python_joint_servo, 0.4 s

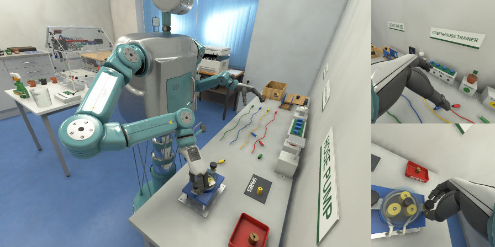R joints 41 59 -64 132 20 -97 98, 391 -286 109, 1 0 -100, 83 -56 1, 33, tips 14 23 124, 25 71 125, 6 71 125. L joints -24 23 20 144 13 -56 79, 396 343 202, 66 -40 -63, -59 -80 -11, 96, tips 15 12 123, 21 -106 124, 4 -106 125. Torso joints 389. Base. Camera 572 -658 575, -46 74 -49, 83 55 4
right.servo_j([0.715, 1.032, -1.120, 2.307, 0.350, -1.690, 1.712])
right.gripper.move(0.033)
right.move_thumb(0.014, 0.023, 0.124)
right.move_index(0.025, 0.071, 0.125)
right.move_middle(0.006, 0.071, 0.125)
left.servo_j([-0.420, 0.404, 0.343, 2.510, 0.220, -0.984, 1.378])
left.gripper.move(0.096)
left.move_thumb(0.015, 0.012, 0.123)
left.move_index(0.021, -0.106, 0.124)
left.move_middle(0.004, -0.106, 0.125)
torso.move(0.389)
base.move(0.000, 0.000, 0.000)

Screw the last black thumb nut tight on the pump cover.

right.servo_j([0.746, 1.091, -1.079, 2.371, 0.410, -1.684, 1.657])
right.gripper.move(0.040)
right.move_thumb(0.015, 0.017, 0.124)
right.move_index(0.024, 0.077, 0.125)
right.move_middle(0.006, 0.077, 0.125)
left.servo_j([-0.421, 0.403, 0.343, 2.512, 0.219, -0.984, 1.378])
